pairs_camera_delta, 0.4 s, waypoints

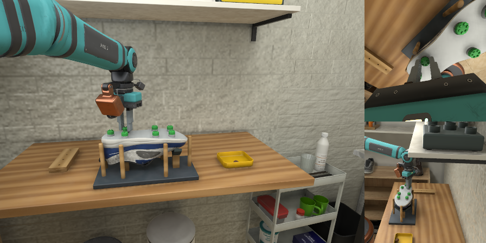R -196 19 777, -1 96 27, 95 9 -30, 22. Camera 398, 1 -96 -27

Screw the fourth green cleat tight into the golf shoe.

position x=+0 y=+0 z=+0 rotation rx=-0.1 ry=+6.5 rz=+1.8 grip=-22
